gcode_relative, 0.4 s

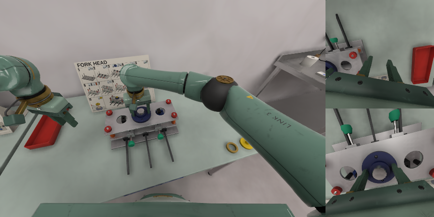R 479 112 128, 0 1 -100, -26 96 0, 66. L 365 363 205, -1 0 -100, 15 99 0, 40. Base. Head 0 49. Camera 134 0 552, 66 0 -75, 0 -100 0

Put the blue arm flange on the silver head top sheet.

T1 G91 G1 X-3.6 Y-14.7 Z48.1
